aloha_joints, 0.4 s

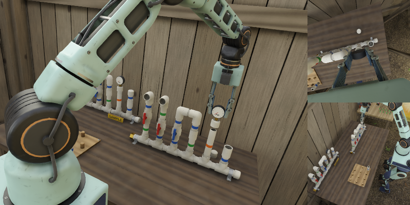R joints 28 35 3 75 1 62 -27, 586 -257 278, 14 -2 -99, 1 -100 2, 47. Torso joints 394. Base. Camera -177 -302 564, 85 36 -37, 43 -89 12
[0.486, 0.612, 0.049, 1.312, 0.020, 1.084, -0.470, 0.34, 0.394, 0.000, 0.000, 0.000]

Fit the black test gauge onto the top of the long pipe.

[0.481, 0.641, 0.046, 1.340, 0.020, 1.028, -0.463, 0.27, 0.394, 0.000, 0.000, 0.000]
